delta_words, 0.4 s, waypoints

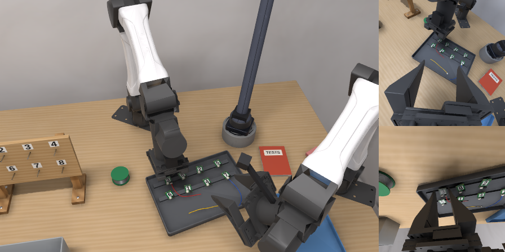R -63 767 575, 8 97 -25, 94 1 34, 29. L 83 646 445, -58 61 54, 69 2 72, 75. Camera 795, 0 71 70, 100 0 0

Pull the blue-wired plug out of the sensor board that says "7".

R right 50 up 29 ccw 5 close 1 L right 0
